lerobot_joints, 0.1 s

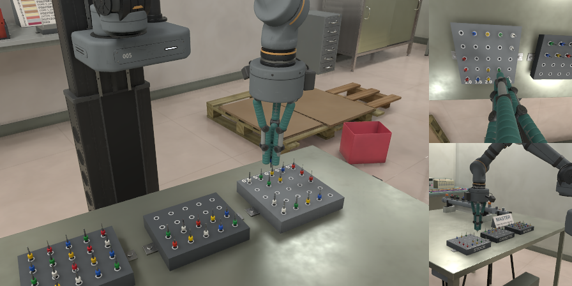R joints 16 -33 47 93 -12 47 -33, 603 78 100, 0 0 -100, 61 -79 0, 6. Torso joints 794. Camera 1087 -406 484, -73 51 -46, 58 81 -1
{"j1.pos": 15.8, "j2.pos": -32.8, "j3.pos": 47.1, "j4.pos": 93.1, "j5.pos": -11.9, "j6.pos": 46.5, "j7.pos": -33.0, "grip.pos": 4, "t1.pos": 794.2}

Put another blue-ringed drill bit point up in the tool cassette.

{"j1.pos": 20.5, "j2.pos": -31.8, "j3.pos": 45.5, "j4.pos": 96.4, "j5.pos": -11.6, "j6.pos": 44.8, "j7.pos": -38.1, "grip.pos": 0, "t1.pos": 794.3}
